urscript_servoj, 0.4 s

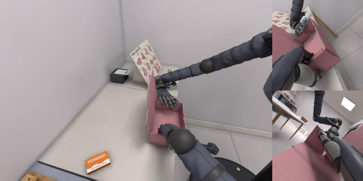R joints 42 30 -52 48 127 -95 -115, 476 -153 -7, -19 60 -78, -32 71 62, 30, tips 55 104 74, 26 145 95, 4 153 102, -18 145 97, -39 126 82. L joints 22 35 -35 109 65 -68 -49, 455 101 30, 18 -6 -98, -7 99 -7, 5, tips 16 -40 122, 20 -60 124, 4 -61 124, -12 -64 121, -28 -62 109. Torso joints 684. Base. Camera 474 461 543, 25 -79 -56, -96 -28 -4
servoj([0.7383, 0.5228, -0.9101, 0.8383, 2.2123, -1.6521, -2.0052]) # right
rq_move(175) # right
set_thumb([0.055, 0.104, 0.074]) # right
set_index([0.026, 0.145, 0.095]) # right
set_middle([0.004, 0.153, 0.102]) # right
set_ring([-0.018, 0.145, 0.097]) # right
set_little([-0.039, 0.126, 0.082]) # right
servoj([0.3866, 0.6141, -0.6181, 1.9022, 1.1409, -1.1945, -0.8631]) # left
rq_move(241) # left
set_thumb([0.016, -0.040, 0.122]) # left
set_index([0.020, -0.060, 0.124]) # left
set_middle([0.004, -0.061, 0.124]) # left
set_ring([-0.012, -0.064, 0.121]) # left
set_little([-0.028, -0.062, 0.109]) # left
set_torso([0.684])
set_base([0.000, 0.000, 0.0000])

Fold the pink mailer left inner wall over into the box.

servoj([0.7435, 0.5081, -0.9215, 0.8036, 2.2005, -1.6562, -1.9996]) # right
rq_move(178) # right
set_thumb([0.055, 0.104, 0.075]) # right
set_index([0.027, 0.142, 0.098]) # right
set_little([-0.041, 0.119, 0.089]) # right
servoj([0.3942, 0.6135, -0.6171, 1.9033, 1.1441, -1.2010, -0.8577]) # left
rq_move(255) # left
set_thumb([0.018, -0.058, 0.114]) # left
set_index([0.021, -0.050, 0.121]) # left
set_middle([0.004, -0.054, 0.122]) # left
set_little([-0.027, -0.060, 0.109]) # left
set_base([0.000, 0.000, -0.0002])
